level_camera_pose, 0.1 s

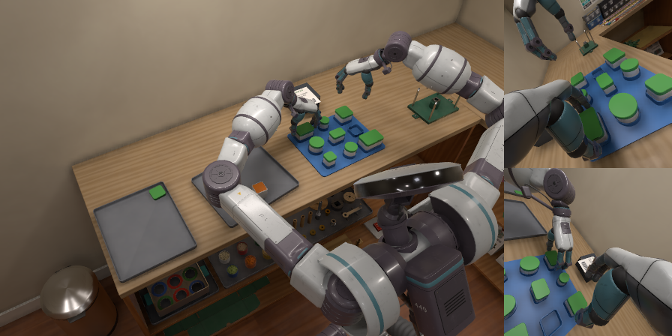R 384 1057 1297, 0 100 0, -88 0 47, 76, tips 21 10 153, 34 106 154, 9 106 154. L 198 1190 1234, 0 100 0, -86 0 -51, 80, tips 21 -8 153, 33 -108 154, 9 -109 155. Base. Camera 1248, -1 76 65, 100 1 0
R596764574500600500412500547076t500500500i500500500m500500500 L549798558500600500414500449080t500500500i500500500m500500500 B500500500

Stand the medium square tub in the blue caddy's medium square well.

R594765572500600500412500548063t500508500i500492500m500492500 L549794558500600500415500448079i500501500m500501500
